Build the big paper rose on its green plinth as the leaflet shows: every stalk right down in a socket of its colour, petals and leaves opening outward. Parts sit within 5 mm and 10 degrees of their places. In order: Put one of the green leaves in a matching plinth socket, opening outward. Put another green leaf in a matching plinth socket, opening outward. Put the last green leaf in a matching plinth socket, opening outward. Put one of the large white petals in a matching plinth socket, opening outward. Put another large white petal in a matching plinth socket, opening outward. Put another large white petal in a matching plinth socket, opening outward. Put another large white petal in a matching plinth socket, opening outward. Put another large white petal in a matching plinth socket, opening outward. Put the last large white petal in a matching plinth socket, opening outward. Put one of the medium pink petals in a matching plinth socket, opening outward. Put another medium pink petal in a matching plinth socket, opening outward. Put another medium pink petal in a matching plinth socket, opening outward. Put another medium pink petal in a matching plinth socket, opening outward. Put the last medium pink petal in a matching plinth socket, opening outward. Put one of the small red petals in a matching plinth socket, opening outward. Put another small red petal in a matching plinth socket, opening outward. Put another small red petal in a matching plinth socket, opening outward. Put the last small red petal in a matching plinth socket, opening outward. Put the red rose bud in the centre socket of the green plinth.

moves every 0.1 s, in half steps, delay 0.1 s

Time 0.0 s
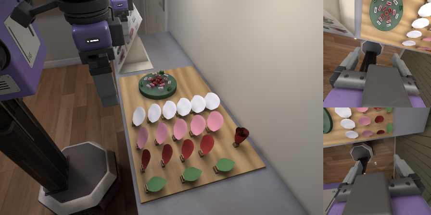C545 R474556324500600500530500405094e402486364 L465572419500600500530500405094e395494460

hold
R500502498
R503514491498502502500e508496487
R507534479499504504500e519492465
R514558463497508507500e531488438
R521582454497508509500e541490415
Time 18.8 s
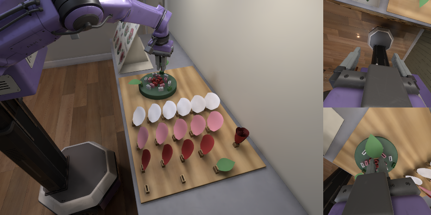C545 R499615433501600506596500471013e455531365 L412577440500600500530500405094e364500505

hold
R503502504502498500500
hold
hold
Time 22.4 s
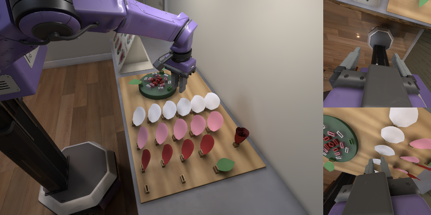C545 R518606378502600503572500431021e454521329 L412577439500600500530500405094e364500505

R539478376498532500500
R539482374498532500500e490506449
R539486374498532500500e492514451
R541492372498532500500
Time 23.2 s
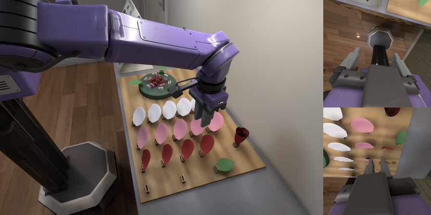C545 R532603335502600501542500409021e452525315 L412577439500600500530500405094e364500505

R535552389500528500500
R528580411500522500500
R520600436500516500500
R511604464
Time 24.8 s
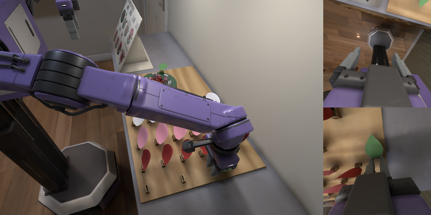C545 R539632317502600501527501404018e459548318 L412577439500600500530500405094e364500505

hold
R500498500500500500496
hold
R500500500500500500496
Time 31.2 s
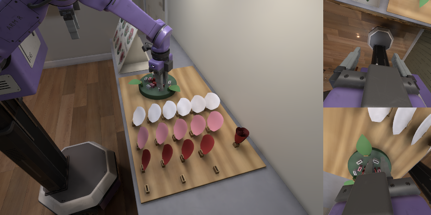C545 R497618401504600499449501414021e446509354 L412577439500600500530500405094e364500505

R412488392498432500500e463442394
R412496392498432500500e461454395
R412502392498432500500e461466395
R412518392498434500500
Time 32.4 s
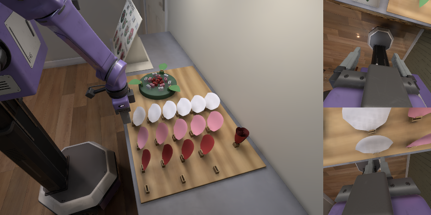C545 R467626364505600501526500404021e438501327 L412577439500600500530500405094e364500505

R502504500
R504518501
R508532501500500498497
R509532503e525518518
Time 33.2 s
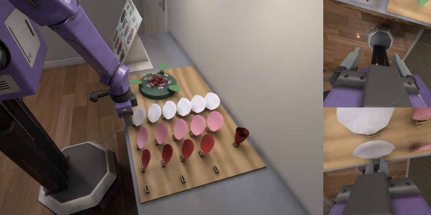C545 R469631364505600501526500404018e442504330 L412577439500600500530500405094e364500505

R502500500500500500496
hold
R502500500500500500496
hold
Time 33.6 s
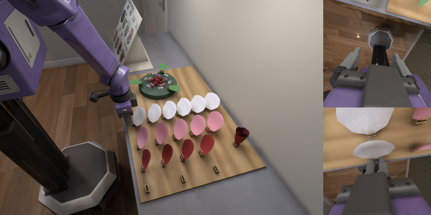C545 R469631364505600501526500404014e442504330 L411577439500600500530500405094e364500505

R502500502500500500497
hold
R502500502502500500497
R502500502502500500497
R502500502500500500497
R502500502500500500497
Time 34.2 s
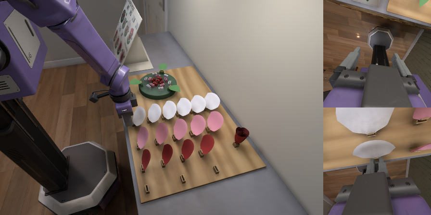C545 R469631364505600502527500404013e442504329 L412577439500600500530500405094e364500505

R502500502500500498497
R502500502500500498497
R502500502500500500497
R502500502500500500497
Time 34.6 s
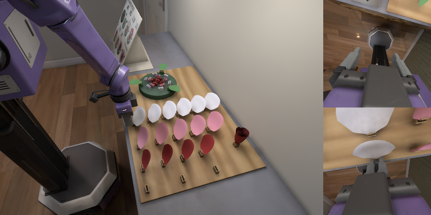C545 R469631364506600501527500404013e442504330 L411577439500600500530500405094e364500505

R502498502502500500497
R500490500501500496506
R500478500503500493500
R500460500
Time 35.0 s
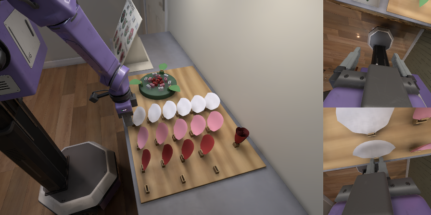C545 R469631364506600502527500404013e440502330 L412577439500600500530500405094e364500505

R501450506501504496500
R516452528500526498500
R535462553500552498500
R550474575500572498500e506496580
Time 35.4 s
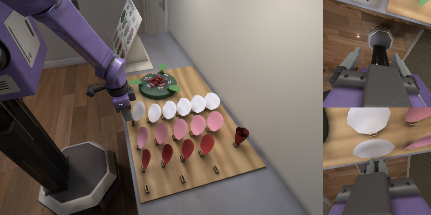C545 R470623366509600502519500402013e436498331 L411577439500600500530500405094e364500505

R554480587500578498500
R552482587500580500500
R552482585500580498500
R551482583502578498500
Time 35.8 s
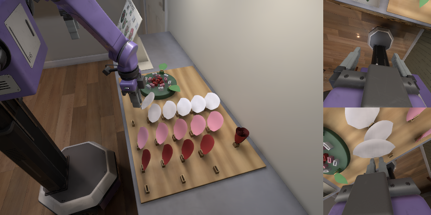C545 R480619381509600497472499404013e438499347 L412577440500600500530500405094e364500505

R552482585502578498500
R552484585500578498500e508532578
R552486585500578498500
R552490585500578498500
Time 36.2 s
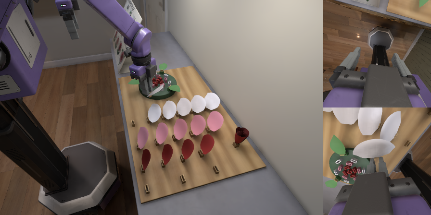C545 R488616395508599492431499427013e439504362 L412577439500600500530500405094e364500505

R549494581500576498500
R544500572500568498500
R533508558500554498500
R520508535500534498500
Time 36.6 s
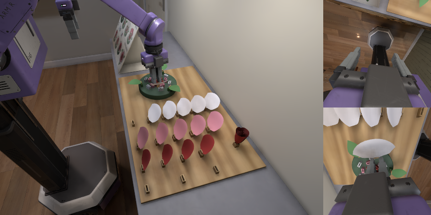C545 R497615409504599489407500464013e441514374 L412577439500600500530500405094e364500505

hold
R503500504
hold
hold
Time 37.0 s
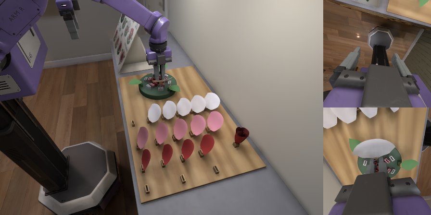C545 R498616412503599488403500474013e441516376 L412577439500600500530500405094e364500505

R500516500
R500530498502498502500
R500538498
R500536498
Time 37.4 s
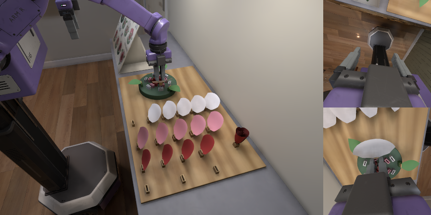C545 R498619412503599489404500473013e442518376 L412577439500600500530500405094e364500505

R500530500508500501500
R500526500515500504500
R500516500515500504500
hold
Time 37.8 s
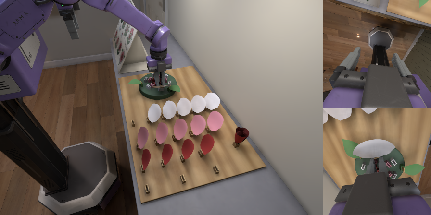C545 R498624412502600494404500473013e445519374 L412577439500600500530500405094e364500505

hold
hold
R500502500
R500500500500500500510
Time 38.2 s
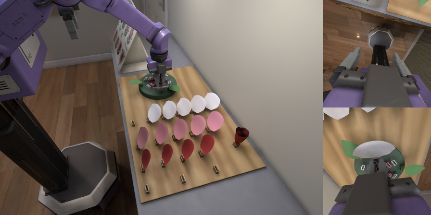C545 R498624412501600496404500473013e445519373 L411577439500600500530500405094e364500505

R500500500502500500508
hold
hold
R498496500
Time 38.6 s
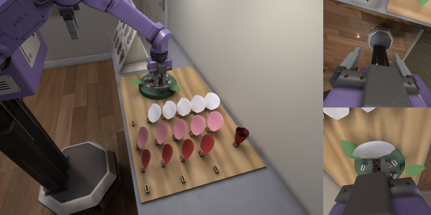C545 R498625412501600497404500473021e445519373 L412577439500600500530500405094e364500505

R498486502
R497470505500498500500
R492440489498484500500
R487414468498466500500e482438450
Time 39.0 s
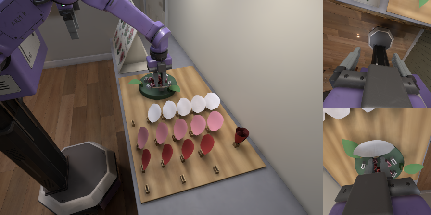C545 R498622413501600497404501472021e443516372 L412577439500600500530500405094e364500505

R479416443500442500500
R472438423500426500500
R468470412498414500500
R470490410498412500500
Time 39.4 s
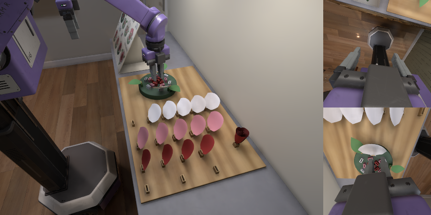C545 R494609403503600498419501442021e440504358 L411577439500600500530500405094e364500505

R470506410498410500500
R468518412498410500500e503488400
R468528410498410500500e507498400
R466536410498412500500e507508400
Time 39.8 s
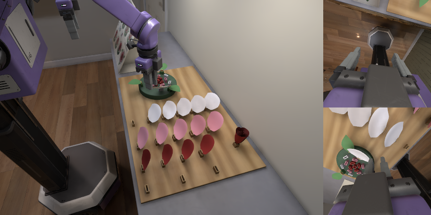C545 R489610387505600499460501408021e440501342 L412577439500600500530500405094e364500505

R468550410500412500500
R469562416500416500500
R475570433500432500500
R483568454500452498500
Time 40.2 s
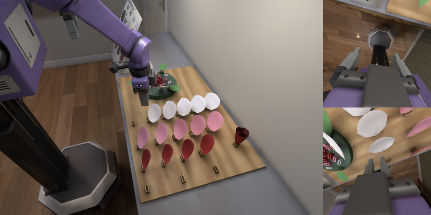C545 R484619372505600501511501401021e442505326 L412577439500600500530500405094e364500505

R490548475
R494524491498490500500
R498506498
hold
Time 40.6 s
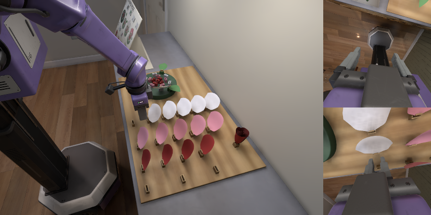C545 R482626368505600502527500404021e444507326 L412577439500600500530500405094e364500505

hold
R504518499
R508532501502500498497e520520509
R510534502
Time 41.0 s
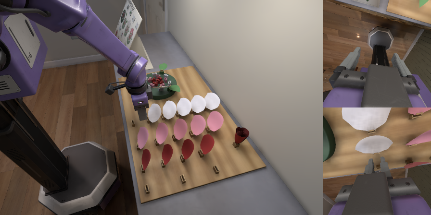C545 R482628368505600501527500404021e446509327 L412577439500600500530500405094e364500505

R510520502
hold
hold
hold
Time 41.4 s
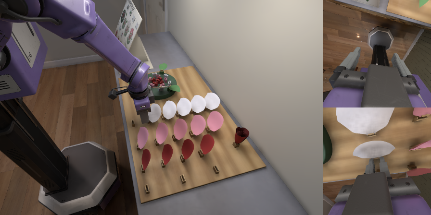C545 R484631368506600502527500404018e447511327 L412577439500600500530500405094e364499505

R502500502500502500496
hold
R502500502500500500496
hold
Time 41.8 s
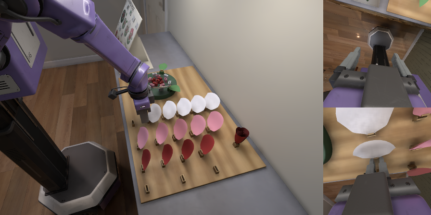C545 R484631368505600502526500403014e447511327 L411577439500600500530500405094e364499505

hold
hold
R500490500501500496497
R500478500501500494497
R500460500501500494497
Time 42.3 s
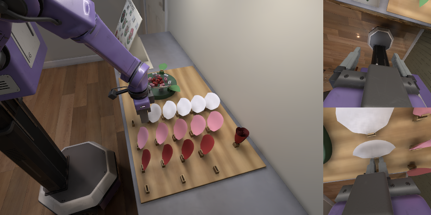C545 R484631368506600502526500404014e446509327 L412577439500600500530500405094e364499505

R498442502501498496500
R501418516500490498506e464472467
R503400534500476500500
R511402567500454500500
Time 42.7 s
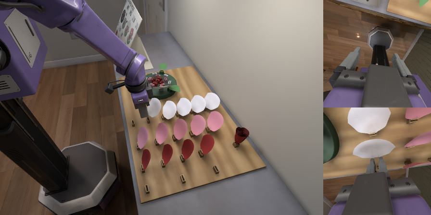C545 R484620369509600503529500404013e440504323 L412577439500600500530500405094e364500505

R515420595500434500500
R519448619500420500500
R520470626502414500500
R520490630504410499500e556552550
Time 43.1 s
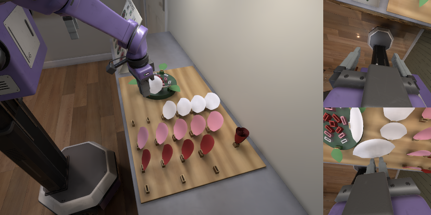C545 R486607385507600505563500423013e444506326 L412577439500600500530500405094e364500505

R518502629504410499500e558562558
R518514629504410499500
R518522629504410499500
R518530631504410499500
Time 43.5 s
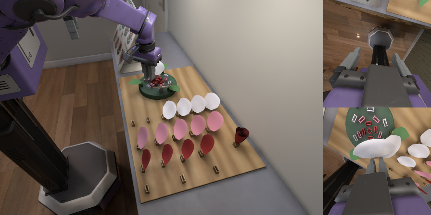C545 R489607407502600509594501466013e453517338 L412577439500600500530500405094e364500505

R518536627504412497500
R515542609504424497500
R511542583504440497500
R506530550502464500500
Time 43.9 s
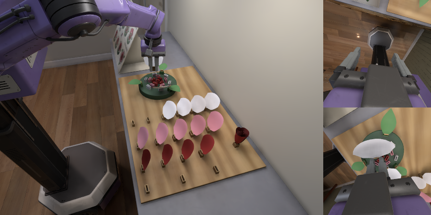C545 R492613428497599511599501516013e458531353 L412577440500600500530500405094e364500505

hold
hold
hold
R500516500502500498500e503510495
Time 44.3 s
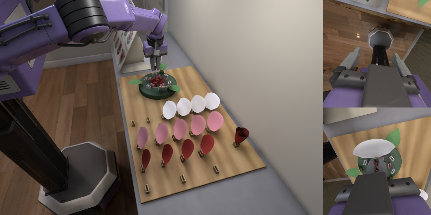C545 R493616433496599511596501527013e458534356 L412577439500600500530500405094e364500505

R502530502501500496500e506518497
R500540502e506522501
R502536500
R500530500491500497500
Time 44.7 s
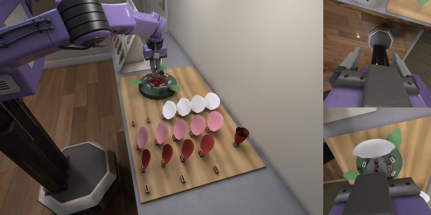C545 R493621433498599511596499527013e459537356 L412577439500600500530500405094e364499505

R500524500485500494500
R500516500485500494500
hold
hold
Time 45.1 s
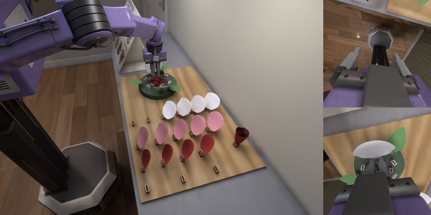C545 R493624433500600505596499527013e458538361 L411577439500600500530500405094e364499505

hold
R500502500
R500500500498500500510
R500500500498500500508
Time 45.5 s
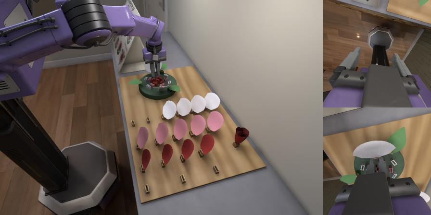C545 R493624433500600504596499527014e458538361 L412577439500600500530500405094e364499505

hold
hold
R500496498
R501486496
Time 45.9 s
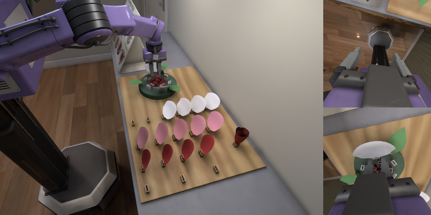C545 R493624433500600503596499527021e458538361 L412577439500600500530500405094e364499505

R502472488500506500500
R504450461500526500500
R505432428502550500500
R507432400502572502500
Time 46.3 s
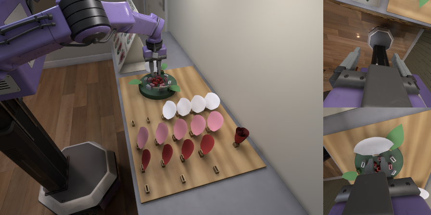C545 R493619429501600503598499519021e457531356 L412577440500600500530500405094e364500505

R506444384502586502500e481424408
R505460378500590502500e478436410
R505472378500592502500
R505484380500592502500
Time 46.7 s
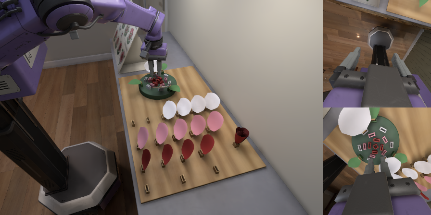C545 R494610410503600505596499470021e454518340 L412577439500600500530500405094e364500505

R507494377500592502500
R507508377500592502500
R507524377500592502500e474474447
R506552386500586502500e484490460
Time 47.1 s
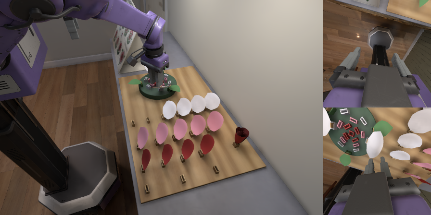C545 R496609389504600504566500425021e448511329 L412577439500600500530500405094e364500505

R505574400500576500500e498504476
R503586429498552500500
R502580459498530500500
R501554484500512500500
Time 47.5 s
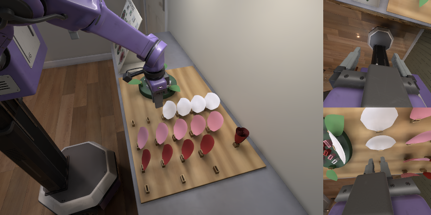C545 R497621373505600502530500405021e449513327 L412577439500600500530500405094e364499505

R501526494
hold
hold
R498500500
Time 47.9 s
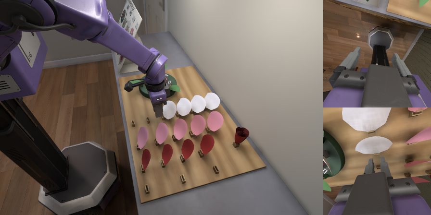C545 R497626371505600502527500404021e450514327 L412577439500600500530500405094e364499505

R500504502
R502518502498500500500
R507532503498500500497
R509532503
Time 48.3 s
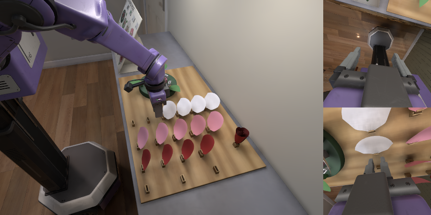C545 R497628372505600501527500404021e451516329 L412577439500600500530500405094e364499505

R510520502
hold
hold
hold
